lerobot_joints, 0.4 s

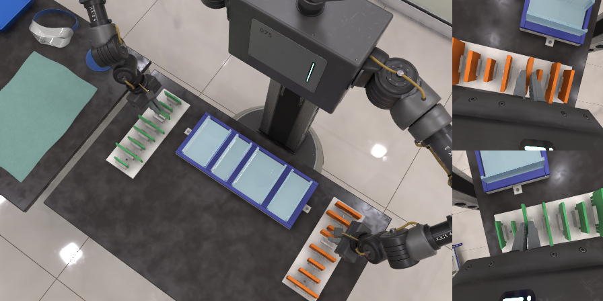R joints 79 72 -119 123 -39 -4 -139, 326 -328 78, 0 44 -90, 100 0 0, 5. L joints 84 73 -122 112 -41 7 -145, 361 384 79, 0 -43 -90, -100 -1 1, 9. Torso joints 871. Base. Camera 712 204 1454, -27 -18 -95, -57 82 1
{"right_j1.pos": 79.0, "right_j2.pos": 71.8, "right_j3.pos": -119.0, "right_j4.pos": 123.0, "right_j5.pos": -38.9, "right_j6.pos": -3.6, "right_j7.pos": -139.2, "right_grip.pos": 4, "left_j1.pos": 84.5, "left_j2.pos": 73.0, "left_j3.pos": -121.6, "left_j4.pos": 112.4, "left_j5.pos": -41.5, "left_j6.pos": 6.6, "left_j7.pos": -145.3, "left_grip.pos": 8, "t1.pos": 871.5, "forward.pos": 0.0, "left.pos": 0.0, "turn_left.pos": 0.0}

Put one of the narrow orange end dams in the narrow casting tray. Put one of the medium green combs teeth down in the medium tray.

{"right_j1.pos": 82.2, "right_j2.pos": 60.1, "right_j3.pos": -118.3, "right_j4.pos": 127.3, "right_j5.pos": -43.5, "right_j6.pos": -1.3, "right_j7.pos": -119.9, "right_grip.pos": 0, "left_j1.pos": 86.0, "left_j2.pos": 68.9, "left_j3.pos": -122.5, "left_j4.pos": 124.6, "left_j5.pos": -43.3, "left_j6.pos": 2.2, "left_j7.pos": -130.8, "left_grip.pos": 0, "t1.pos": 871.0, "forward.pos": 0.0, "left.pos": 0.0, "turn_left.pos": 0.0}
